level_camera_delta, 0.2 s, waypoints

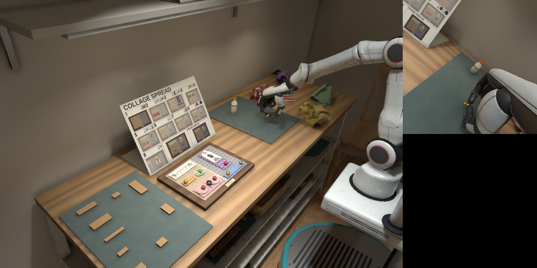R 365 735 1326, 0 100 1, -78 -1 62, 0, tips 25 53 155, 26 79 157, 9 63 90, -14 59 81, -31 59 73. Base. Camera 790, 1 54 84, 100 -3 0

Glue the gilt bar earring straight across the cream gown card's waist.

R433500423500500500500t501506497i501495497r500502499l500501499 B500499500
